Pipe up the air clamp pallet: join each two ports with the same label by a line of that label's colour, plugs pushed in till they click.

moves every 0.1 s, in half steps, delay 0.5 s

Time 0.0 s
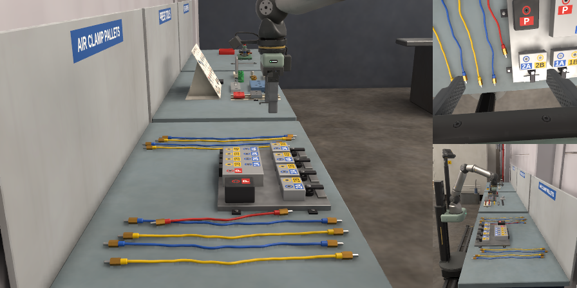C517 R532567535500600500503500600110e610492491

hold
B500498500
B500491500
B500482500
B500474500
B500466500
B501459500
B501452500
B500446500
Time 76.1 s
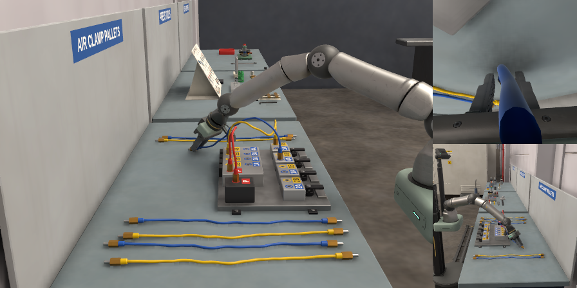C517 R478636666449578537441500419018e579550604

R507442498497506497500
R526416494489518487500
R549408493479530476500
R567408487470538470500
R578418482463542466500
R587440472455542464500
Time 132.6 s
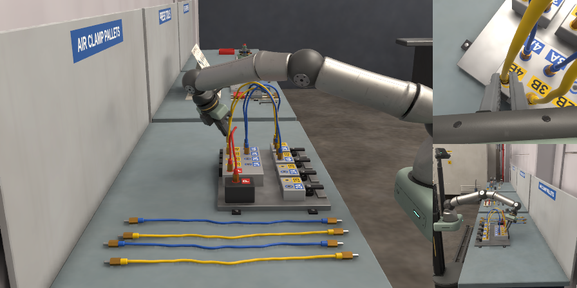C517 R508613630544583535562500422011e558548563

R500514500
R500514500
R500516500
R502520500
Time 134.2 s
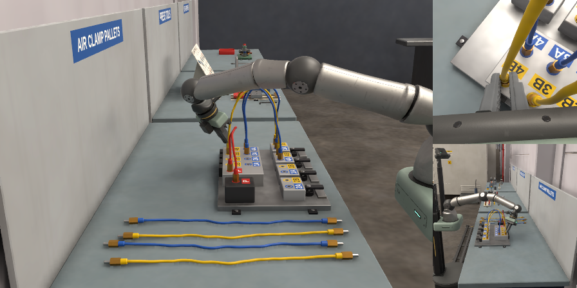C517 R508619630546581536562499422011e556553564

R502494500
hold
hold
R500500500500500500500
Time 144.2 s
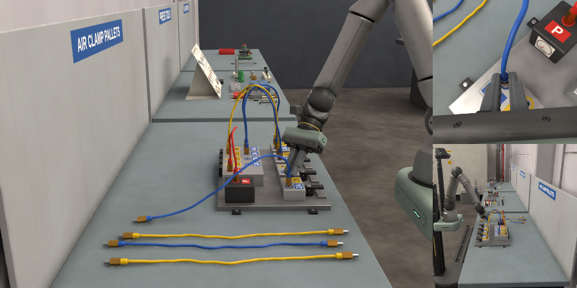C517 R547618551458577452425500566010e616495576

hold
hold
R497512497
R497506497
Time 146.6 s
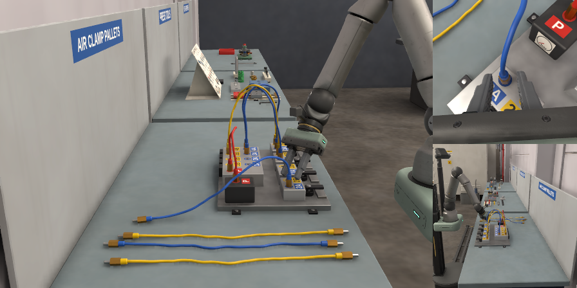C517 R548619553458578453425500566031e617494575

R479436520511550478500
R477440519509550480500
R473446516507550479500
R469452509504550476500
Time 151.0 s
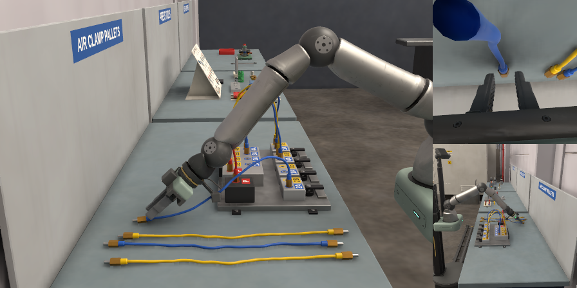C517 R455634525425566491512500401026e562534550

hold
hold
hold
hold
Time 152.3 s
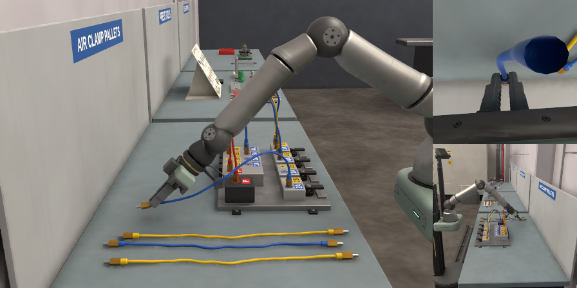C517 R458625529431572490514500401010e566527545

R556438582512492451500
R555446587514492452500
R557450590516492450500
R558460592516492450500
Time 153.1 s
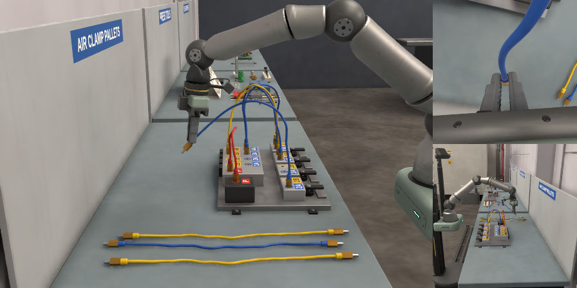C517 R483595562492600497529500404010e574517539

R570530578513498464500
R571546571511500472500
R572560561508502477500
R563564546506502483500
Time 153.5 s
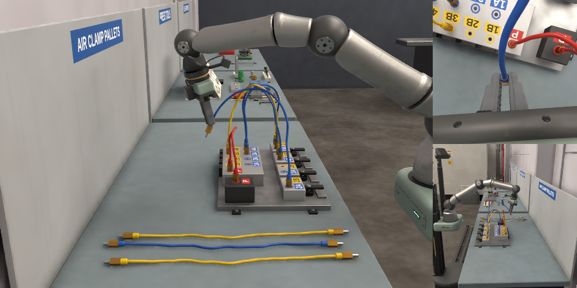C517 R496589582527596509534500406010e567527546

R548562530505502487500
R531554516504500491500
R517544508504500493500
R507524504
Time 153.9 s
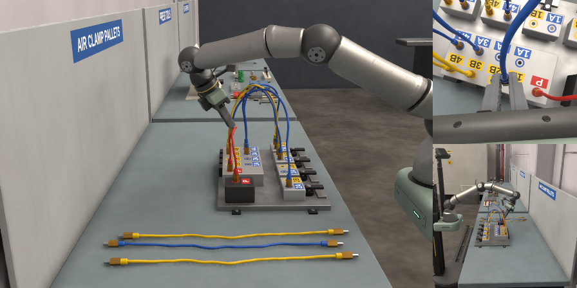C517 R512597599549585517533499406010e564532551

R502506500500500498500
hold
hold
R500506500
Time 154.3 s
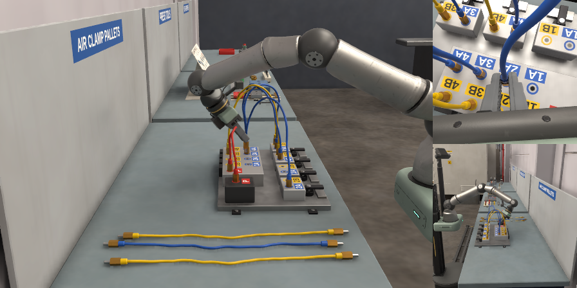C517 R521610605558579519532500405010e562534551

R500514502
R500516502
R500514500
R500514498
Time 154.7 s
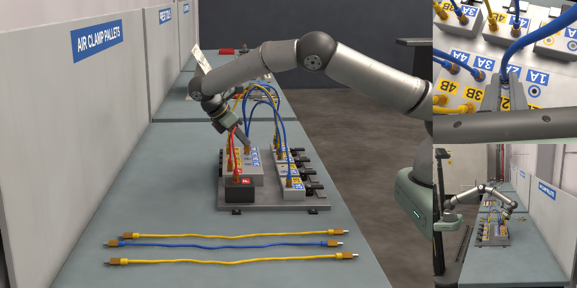C517 R522612605559578520532500405010e561536550

R500516500
R500518500
R500520500
R501520502
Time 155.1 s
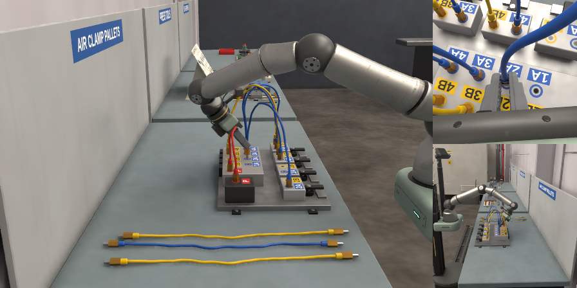C517 R522615605559578520532500405010e561537551

R501526502
R501530502
R502534500
R502538500
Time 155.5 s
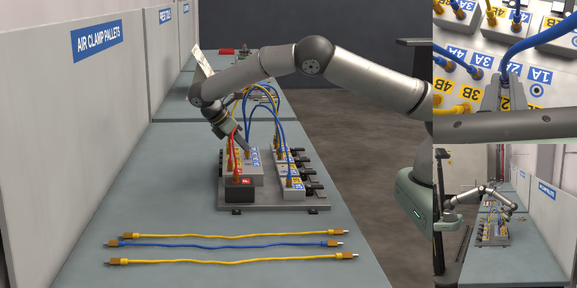C517 R522617605559578520532500405010e560539551

R503540503
R503538503
hold
hold
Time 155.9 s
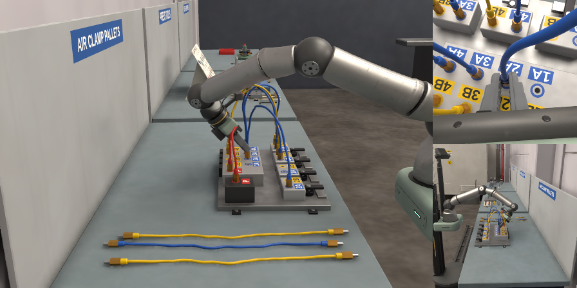C517 R522617605560578520532500405010e560540551

R503522503
R501514502
R501504502
R501496502
R501494502
hold
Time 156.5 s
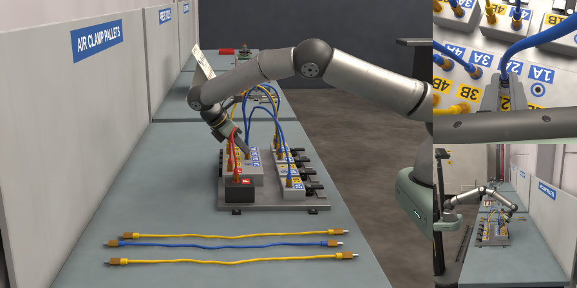C517 R522619605560577520532500405010e559541551

hold
R500500500500500500500
hold
hold
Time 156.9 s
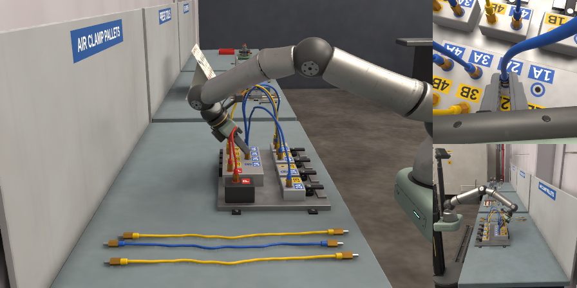C517 R522619605559578519532499405010e560540551

hold
R500500500500500500522
hold
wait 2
R494492499
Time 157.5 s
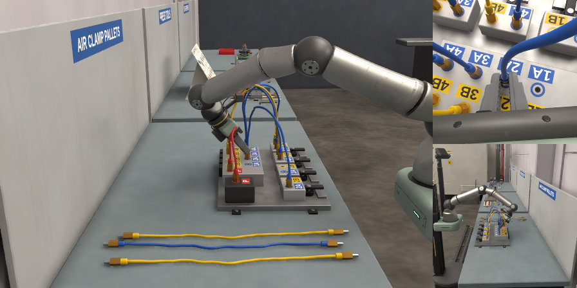C517 R522619605559579519532499405010e560539551

R479472493
R464454487502498500500
R455442483500492502500
R454430477497480505500
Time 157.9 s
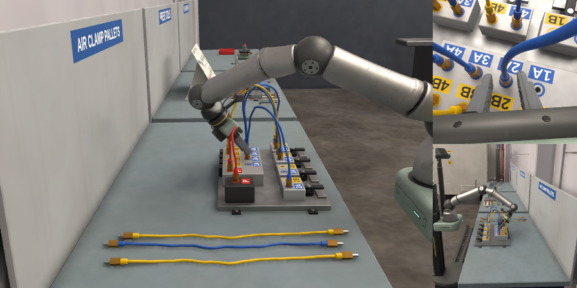C517 R522619605559579519532499405032e560539551

R458414469493460513500
R470406456489446518500
R489410442487440520500
R506422432483438519500
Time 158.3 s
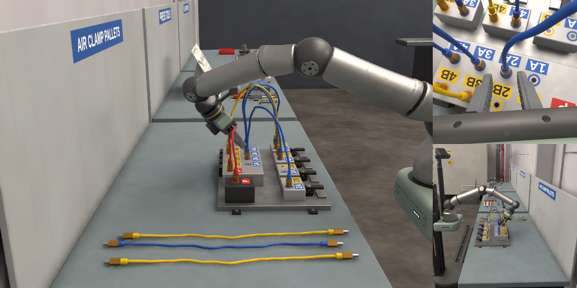C517 R516611603558579521534500406032e560540551

R524434419481436518500
R539448415478438515500
R549460409475440510500
R553472410473440508500
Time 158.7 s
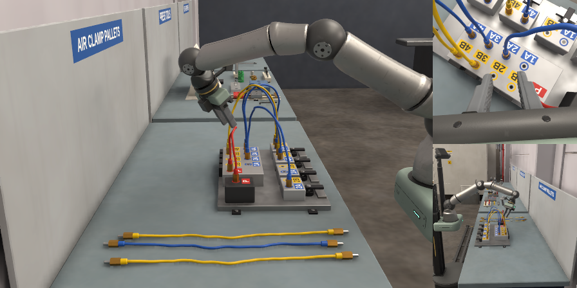C517 R508592595540586531562499422032e565529545

R557484407472442506500
R559494407470442503500
R557504407469442499500
R557512407468444496500
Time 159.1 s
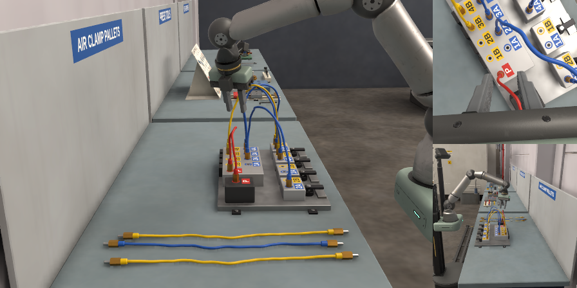C517 R515579577513594530592500460032e589504537

R557522407467444492500
R557530409466444486500
R551540409467444482500
R548548411468444480500
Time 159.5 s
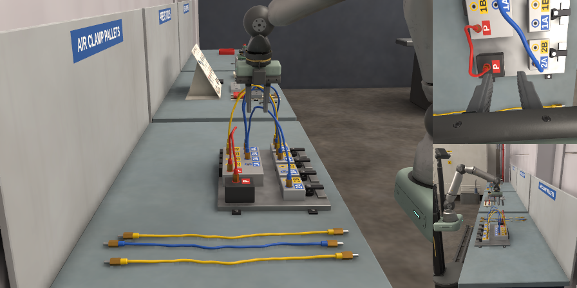C517 R527576556499599512600500506032e612491539

R546556412469444476500
R543564414472444471500
R538570419475446467500
R533574422477446466500
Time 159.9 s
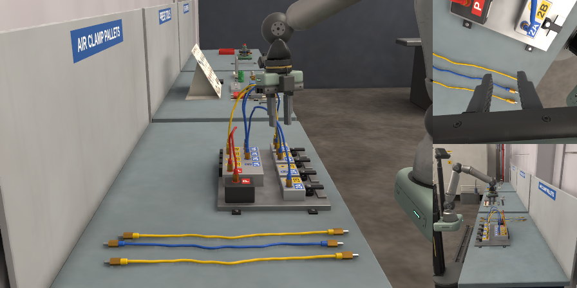C517 R540581535506599488588500548032e620488541

R528580427482448465500
R525582432486452464500
R523578438490454465500
R519570445493460469500
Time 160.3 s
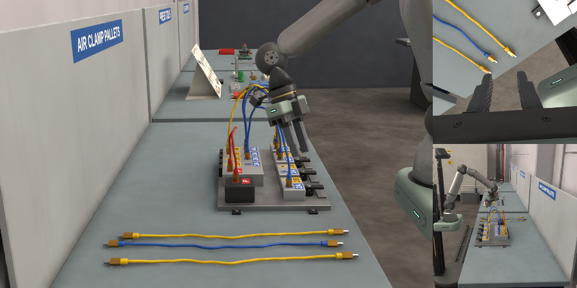C517 R550594516534591475559500580032e610492538

R514556458495470476500
R510536474500480484500
R505516487
hold
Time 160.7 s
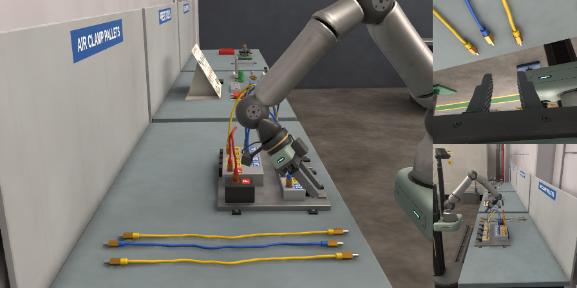C517 R557612500565574484524500597032e586506530

hold
hold
R500522502498500500496
R500542502498500500495
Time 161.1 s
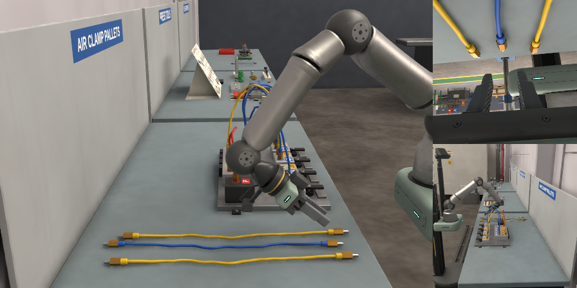C517 R560622492579562498503500600032e573523521

R500548502
R500546500
R500540500
R500532500
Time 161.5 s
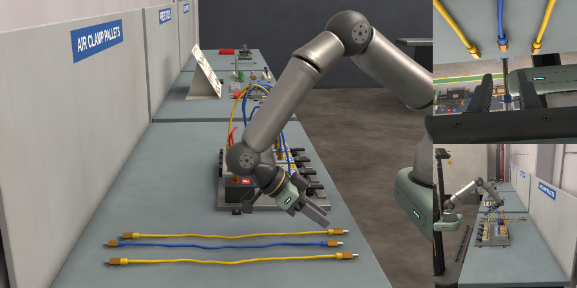C517 R560623492578562497503500600032e572523521

R500518500
hold
hold
R500500500500498500473
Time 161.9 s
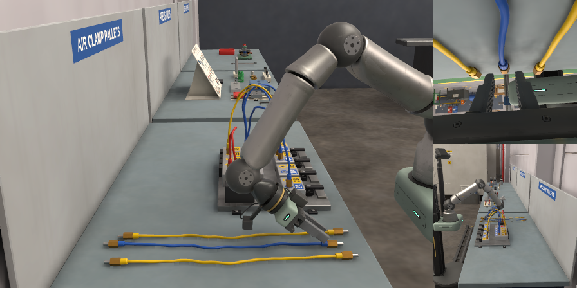C517 R560633492579561497503500600027e568529520

hold
R500500500500500500500
hold
hold
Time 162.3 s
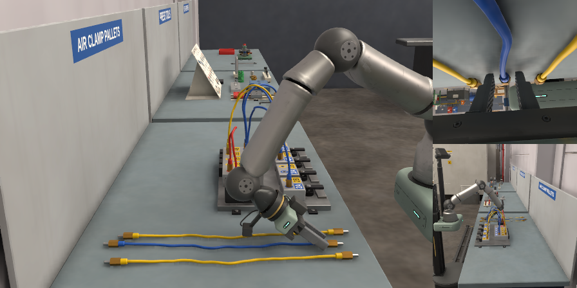C517 R560637492579562497503500600027e567532520

hold
R501474502500500502500
R502446507501498506500
R508430525500492525500
R516426545499486545500
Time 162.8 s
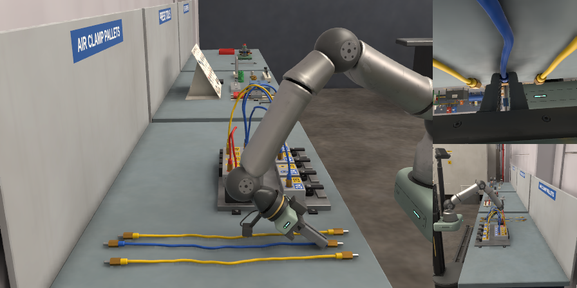C517 R560637492579562498503500600010e567532519

R519424564497480555500
R517428576497476557500
R512436587494472552500
R509444593491470547500
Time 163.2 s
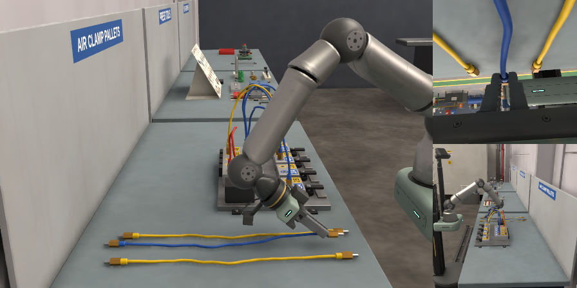C517 R560629493576565499501500600010e570527520

R503454597490468543500
R502460601488468540500
R497468604487468536500
R493474607486468534500
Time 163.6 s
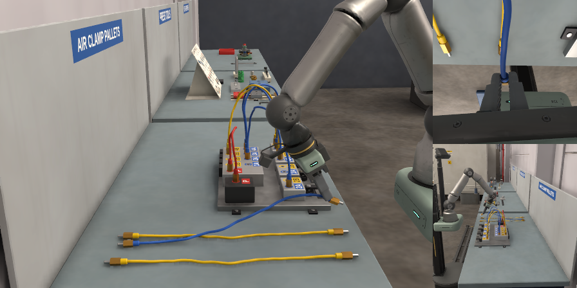C517 R564613508542591506485501599010e596500528

R487482606484470531500
R483490605482474531500
R477498604483478529500
R474506601481480528500
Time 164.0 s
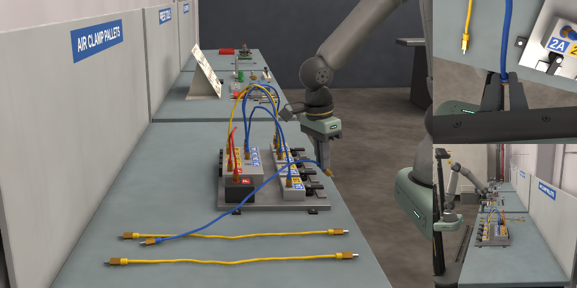C517 R565603531509600503461501592010e624487540

R465516594476486531500
R460524589474494533500
R458532572476500533500
R458542554478502532500
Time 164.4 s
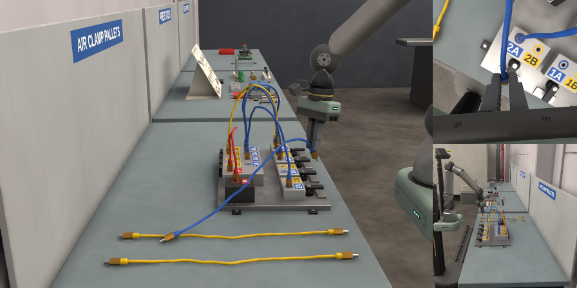C517 R561600554486598489443501582010e638485545

R469546527484504523500
R482544506492502515500
R493526494496500507500
R497508497
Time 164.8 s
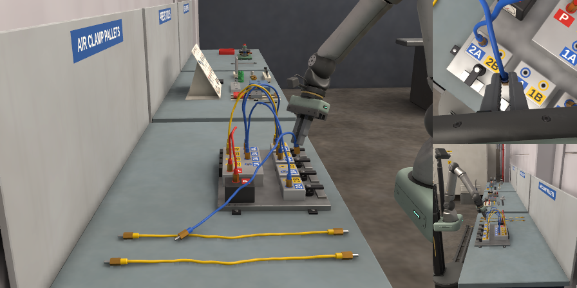C517 R554604575465589470436502577010e627487552

R499500498
hold
hold
hold
